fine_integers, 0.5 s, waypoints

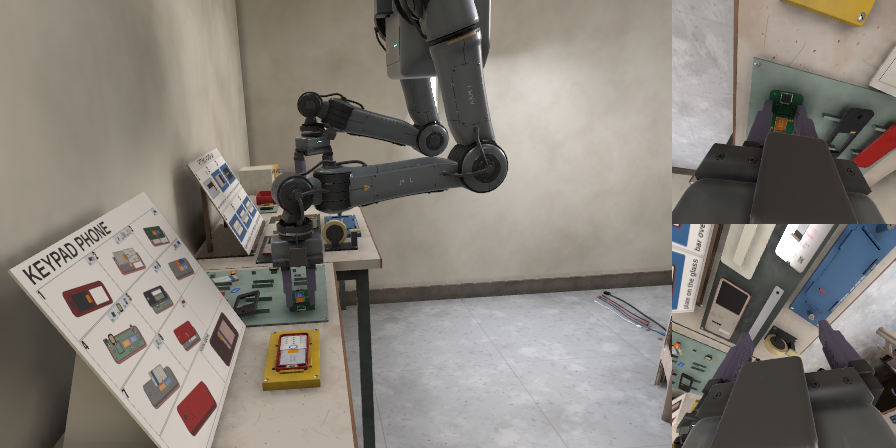R 284 -242 975, 0 0 -100, -71 -71 0, 94. L 320 292 830, 0 0 -100, 100 8 0, 33. Base. Camera 265 1272 1213, -2 -97 -24, -100 3 -5
28433,-24185,97546,28993,-12029,26,9400,31992,29185,82970,-21345,-23020,31,3327,0,0,0

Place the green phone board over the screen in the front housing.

28437,-24180,97548,28994,-12030,26,9400,32046,29182,82495,-21350,-23021,23,2223,-3,1,0
